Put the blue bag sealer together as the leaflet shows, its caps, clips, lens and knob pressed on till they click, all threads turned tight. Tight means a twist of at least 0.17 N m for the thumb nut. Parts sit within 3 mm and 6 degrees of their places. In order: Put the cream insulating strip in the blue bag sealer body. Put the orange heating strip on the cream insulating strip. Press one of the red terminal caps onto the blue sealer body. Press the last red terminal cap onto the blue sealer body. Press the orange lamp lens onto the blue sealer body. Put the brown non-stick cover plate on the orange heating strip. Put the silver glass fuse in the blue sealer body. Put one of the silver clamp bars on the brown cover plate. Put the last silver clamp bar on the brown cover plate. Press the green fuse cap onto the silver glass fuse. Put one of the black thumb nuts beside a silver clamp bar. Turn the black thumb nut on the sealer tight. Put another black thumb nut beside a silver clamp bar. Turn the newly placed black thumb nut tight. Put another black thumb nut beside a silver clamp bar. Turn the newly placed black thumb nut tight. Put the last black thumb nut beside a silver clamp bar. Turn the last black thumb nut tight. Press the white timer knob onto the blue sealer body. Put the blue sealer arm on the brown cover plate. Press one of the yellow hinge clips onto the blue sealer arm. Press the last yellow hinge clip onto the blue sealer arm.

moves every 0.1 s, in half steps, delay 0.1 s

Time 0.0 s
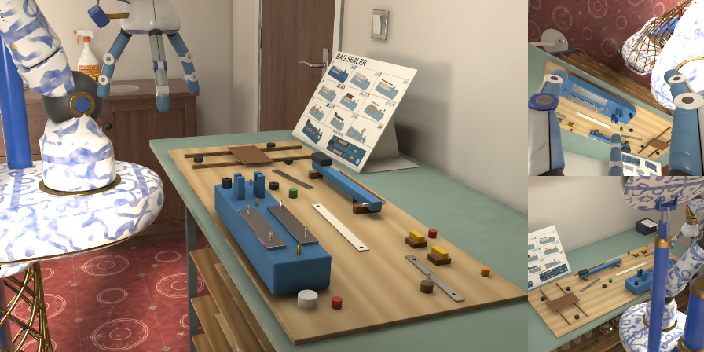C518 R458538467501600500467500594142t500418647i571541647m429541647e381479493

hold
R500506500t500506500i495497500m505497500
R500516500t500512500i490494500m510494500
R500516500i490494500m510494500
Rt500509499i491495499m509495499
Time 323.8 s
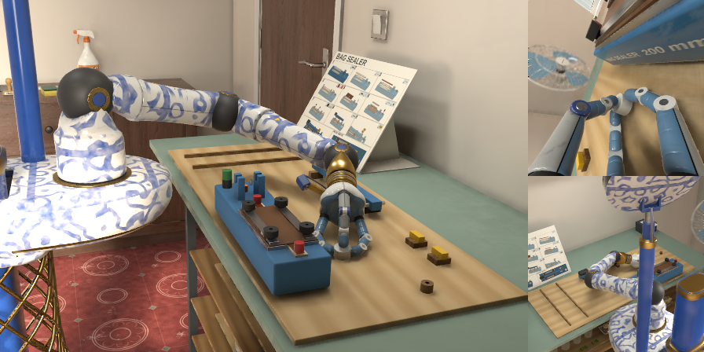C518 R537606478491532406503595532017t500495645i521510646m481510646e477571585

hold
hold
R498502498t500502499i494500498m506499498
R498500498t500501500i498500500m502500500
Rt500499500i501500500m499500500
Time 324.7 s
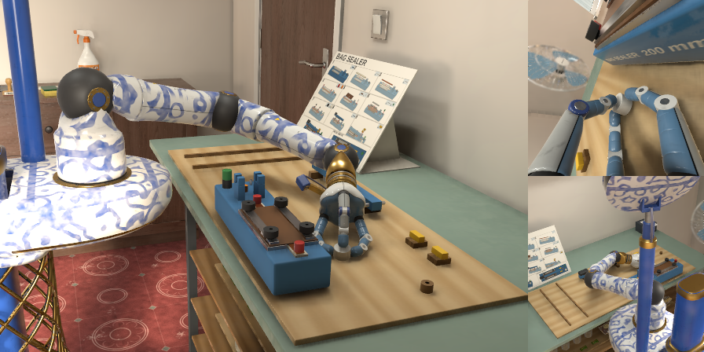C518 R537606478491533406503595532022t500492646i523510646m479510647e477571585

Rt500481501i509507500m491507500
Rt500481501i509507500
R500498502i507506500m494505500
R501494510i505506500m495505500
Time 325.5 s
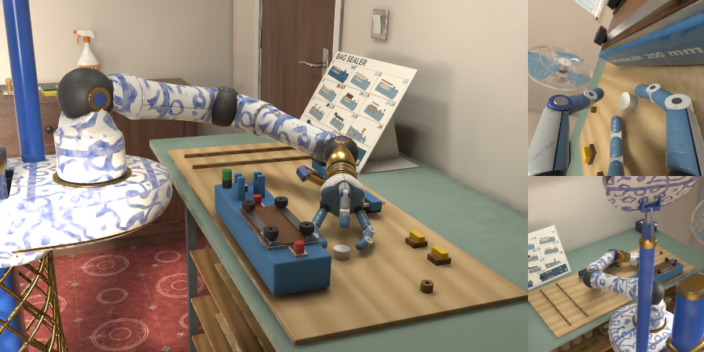C518 R537600481491533406503595532054t500471647i534521647m469519646e476567587

R500464502i495496500m505496500e501484504
R500480500i495496500m505497500
Ri495497500
Ri495497500
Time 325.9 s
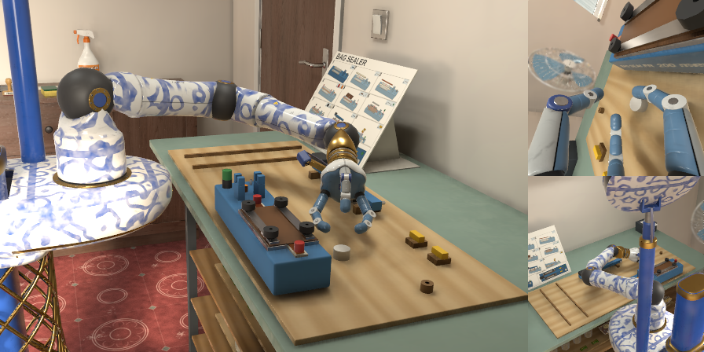C518 R537595481491533406503595532046t500471647i529517647m474515646e476565588

hold
hold
hold
R500484498504500497500t500501500i499499500m501499500
R500470498509502495500t500504499i496497499m504498499
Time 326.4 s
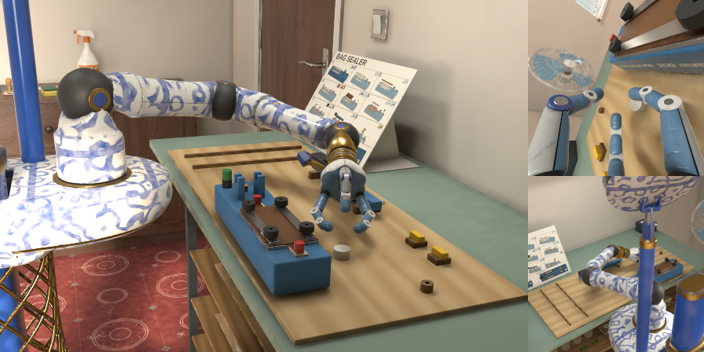C518 R537595481491533406503595533042t500471647i525515647m475515646e476564588

R499472496524506487500t500501500i499499500m501499500
R499484494539510478500
R499494490547512473500
R499500490549514475500t500498500i502501500m498501500e518398457
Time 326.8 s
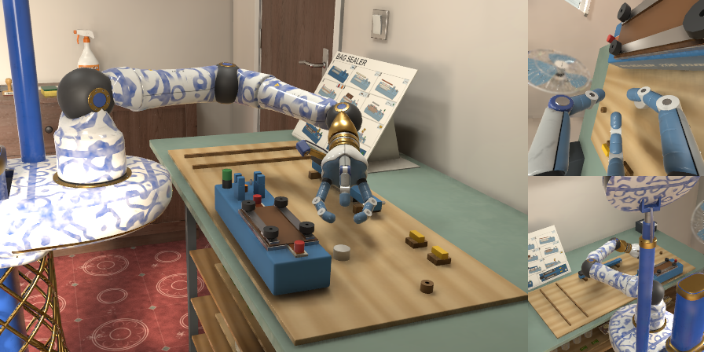C518 R537591481492552415515585550038t500473646i524513646m476514646e479546584

R499502490551516477500e519406445
R499504490552518479500t500499500i500501500m500500501
R499504490552520479500t500501500
R499506490552522481500t500501500i499500500m501500500
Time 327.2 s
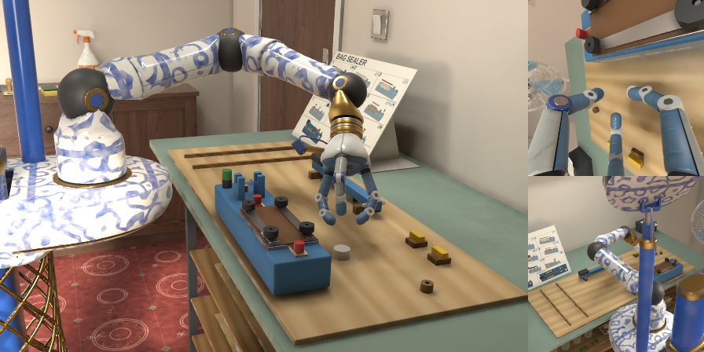C518 R537593479494579439535559573041t500471646i525514646m475514647e483528572

R499508490550524483500
R498510488550524485500
R498512488553524487500e515466403
R498514488551524489500
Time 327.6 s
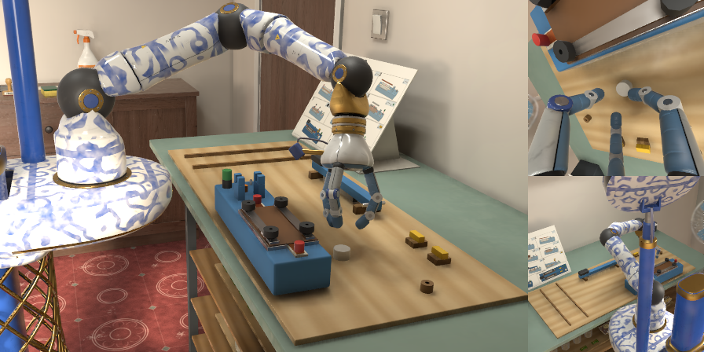C518 R537595478497596471554526580040t500472646i524514646m476514646e486517553

R499518490544520494500
R499520494532516496500
R499514496518508498500
hold
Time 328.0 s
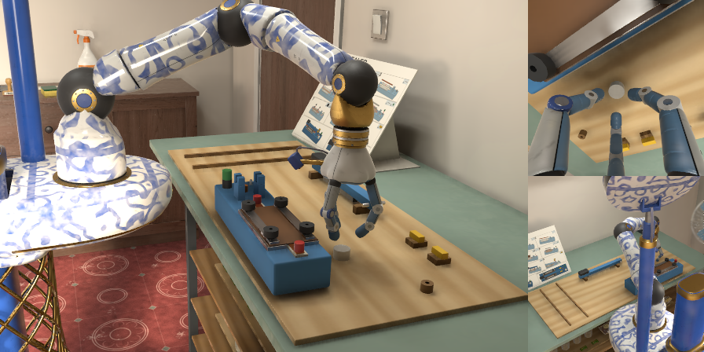C518 R537599477500600498565501576040t500472646i524514646m476514646e487517540

R498500500502500500500
hold
hold
hold
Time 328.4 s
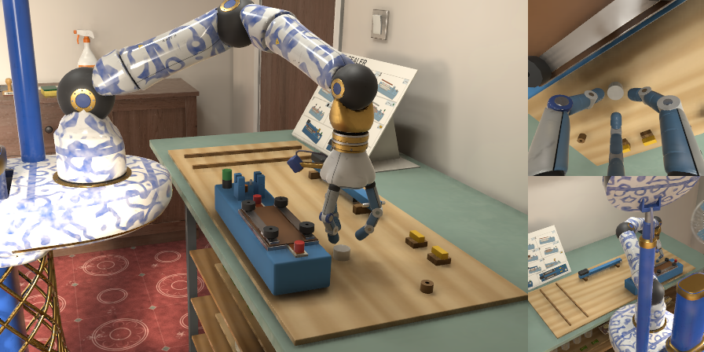C518 R536599477500600500565500576040t500472646i524514646m476514646e487516539

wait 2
R500512500
R498524498
R498532498
R500532498t500502500i498499500m502499500
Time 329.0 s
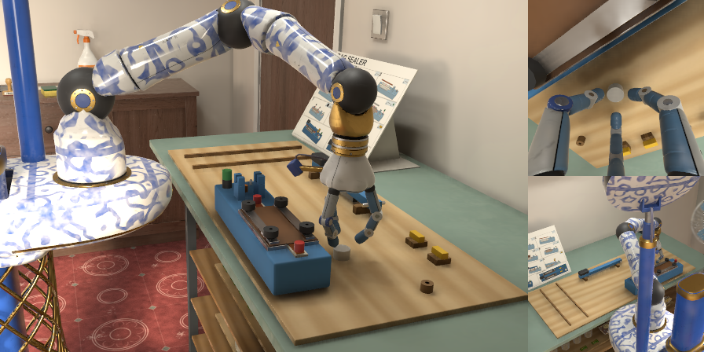C518 R536602477500600500565500576040t500472646i524514646m476514646e488518539

R500526500t500504500i496498500m504498500
R500518500t500504500
R500508500t500504500i496497500m504498500
Rt500504500i496497500m504497500
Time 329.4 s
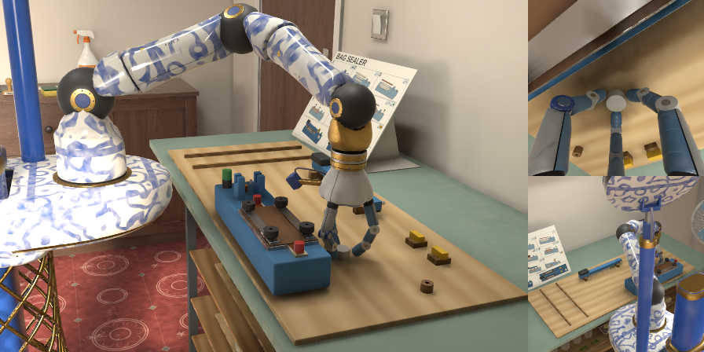C518 R536607477500600500565500576032t500476646i521512646m479513646e489520539

Rt500504500i496497500
Rt500504500i496498500m504497500
Rt500502499i497498499m503498499
Rt500506497i491495496m509495496
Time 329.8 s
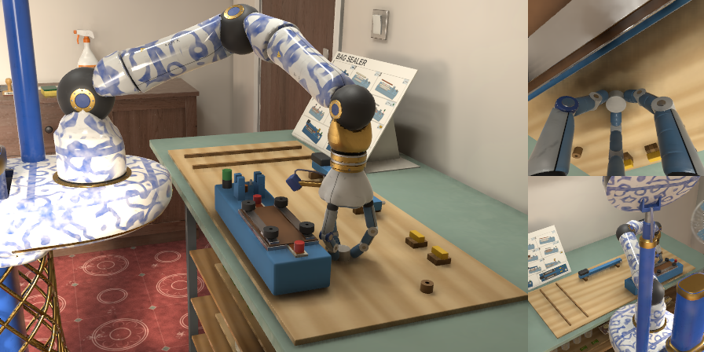C518 R536607477500600500565500576027t500479647i518511647m481511647e489520539

Rt500510495i486492492m514492492
Rt500511495i485492492m515492492
hold
hold
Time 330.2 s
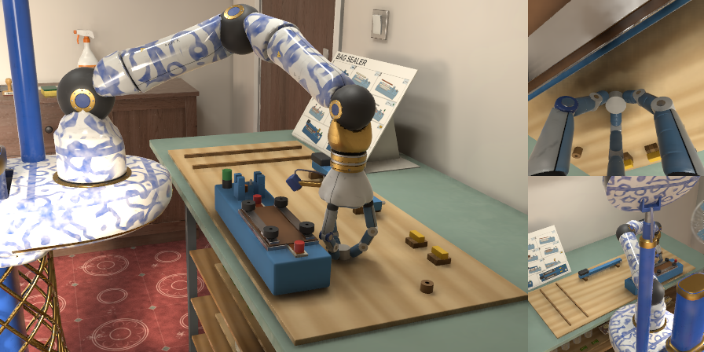C518 R536607477500600500565500576024t500480646i517510646m483510646e489520539

R500492500
R500486500e499500504
R500482500
R500484502
